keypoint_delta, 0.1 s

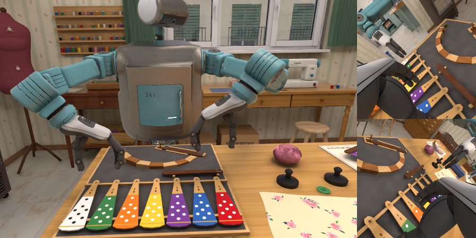R -207 281 508, 0 100 1, 98 0 21, 73, tips 15 3 124, 21 90 126, 4 92 125. L 92 241 536, 0 100 0, 100 0 3, 73, tips 15 -3 124, 21 -90 126, 4 -92 125. Base. Camera 385, 0 30 95, 100 1 0

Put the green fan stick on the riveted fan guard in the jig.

R514528487520500510481500486t500513500i500489500m500488500 L500500500480500499521500501t500488500i500511500m500512500 B500500500
